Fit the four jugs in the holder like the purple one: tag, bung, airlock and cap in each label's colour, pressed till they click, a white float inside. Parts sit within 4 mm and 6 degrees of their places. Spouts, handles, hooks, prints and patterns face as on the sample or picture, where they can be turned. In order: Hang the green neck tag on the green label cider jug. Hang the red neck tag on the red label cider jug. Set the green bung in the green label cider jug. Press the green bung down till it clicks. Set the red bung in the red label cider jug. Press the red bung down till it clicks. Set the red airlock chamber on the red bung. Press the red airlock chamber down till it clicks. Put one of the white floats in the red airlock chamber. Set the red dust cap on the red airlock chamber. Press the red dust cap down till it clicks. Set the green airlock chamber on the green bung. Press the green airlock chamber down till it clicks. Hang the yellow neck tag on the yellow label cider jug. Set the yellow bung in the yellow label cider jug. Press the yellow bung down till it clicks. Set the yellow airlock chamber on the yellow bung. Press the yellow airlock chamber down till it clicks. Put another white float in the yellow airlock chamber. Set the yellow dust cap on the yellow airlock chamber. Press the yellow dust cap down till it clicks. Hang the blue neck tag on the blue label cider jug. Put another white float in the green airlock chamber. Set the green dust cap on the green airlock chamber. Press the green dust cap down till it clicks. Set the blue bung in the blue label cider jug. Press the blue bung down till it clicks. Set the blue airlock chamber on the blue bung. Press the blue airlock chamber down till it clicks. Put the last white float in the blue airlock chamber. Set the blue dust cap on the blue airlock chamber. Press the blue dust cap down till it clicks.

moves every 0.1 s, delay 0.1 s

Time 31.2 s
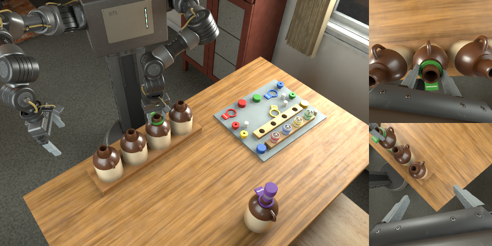C550 R400714415525597504514500401110e353642469 L475764480499600500407499463056e521668511

hold
hold
hold
L500495500
L500487500
L504474502500498500500
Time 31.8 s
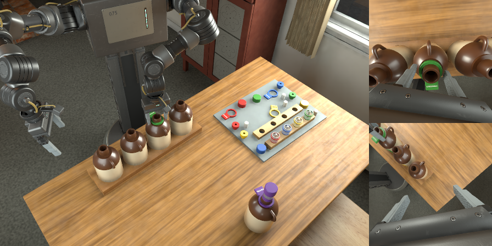C550 R400714415525597504514500401110e353642469 L475762480499600500407499463067e522666511

L509461505500496500503
L523460513500489500500
L540469522501481500500
L555487530501474500500
R502499500 L561501532500471500500e559500529
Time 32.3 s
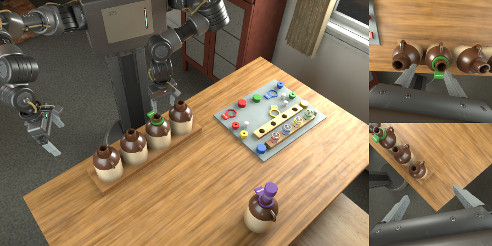C550 R399714415526597504514500401110e353642469 L488747487499600500418500443070e537657519

L561513533500470500500e554500531
L560518532500470500500e550501533
L558522531501471500500e549509534
L556525531501472500500e547518535
L557529531501473500500e545523537
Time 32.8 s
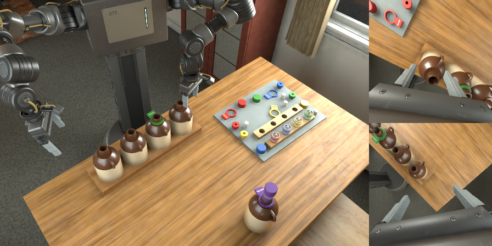C550 R400714415526597504514500401110e353642469 L516756502499600500454499411070e562660535

L556531530500473499500e543524539
L555533529500474499500e541531541
L553535529500474499500e537532543
L552537528500474500500e532532544
L551539527500475500500e526527542
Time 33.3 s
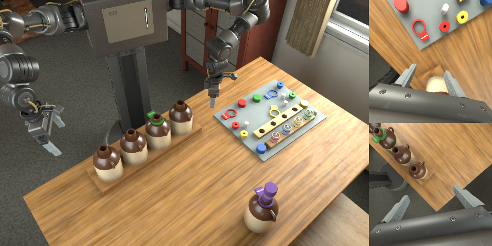C550 R400714415525597504514500401110e353642469 L542772517500600500497500400070e580675555

L549541526500476500500
L546544525500478499500
L538543521500481499500
L529539516500486499500
L519531510500491500500
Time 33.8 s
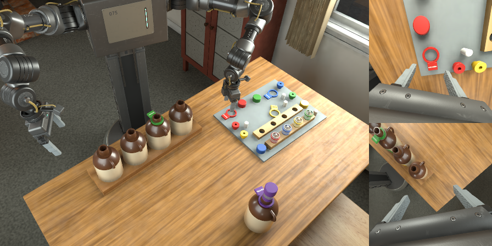C550 R400714415525597504514500401110e353642469 L562792527500600500530500405070e588687570

L510522506500495500500
L503512502
L500505500
hold
hold
